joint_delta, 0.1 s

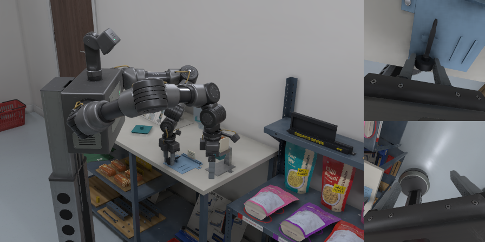R joints 126 33 -126 96 -72 28 147, 550 -314 1105, 0 0 -100, 0 -100 0, 110. L joints 90 23 -125 130 -62 -22 -122, 345 188 841, 0 -1 -100, 72 -69 0, 37. Torso joints 769. Base. Camera 516 -1604 1854, -5 92 -40, 100 6 0

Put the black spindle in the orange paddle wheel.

R500501500501500500500500 L517499507514493514515463
